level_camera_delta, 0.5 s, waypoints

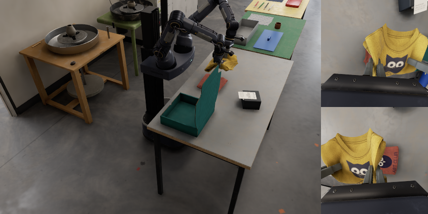R 379 1022 1646, 14 96 25, -47 28 -84, 8. L 449 1022 1764, -13 96 -24, -47 -28 -84, 8. Base. Camera 1221, -2 65 76, 100 4 0

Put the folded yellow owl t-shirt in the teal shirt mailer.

R501500501500500500500 L501500501500500500499 B471343505
